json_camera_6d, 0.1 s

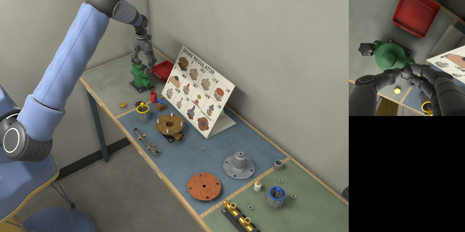R -162 -268 1862, 2 73 68, 87 31 -37, 21, tips 0 -25 175, 15 19 177, -15 19 178. Base. Camera 1233, -2 -73 -68
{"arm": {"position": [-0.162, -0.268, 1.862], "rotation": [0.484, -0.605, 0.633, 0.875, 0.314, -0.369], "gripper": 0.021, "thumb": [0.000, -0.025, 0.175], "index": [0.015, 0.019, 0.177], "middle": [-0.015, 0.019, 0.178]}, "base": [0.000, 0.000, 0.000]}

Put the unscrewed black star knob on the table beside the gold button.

{"arm": {"position": [-0.164, -0.270, 1.861], "rotation": [0.488, -0.602, 0.632, 0.873, 0.318, -0.370], "gripper": 0.006, "thumb": [0.000, 0.013, 0.155], "index": [0.015, -0.012, 0.162], "middle": [-0.015, -0.013, 0.162]}, "base": [0.000, 0.000, 0.000]}
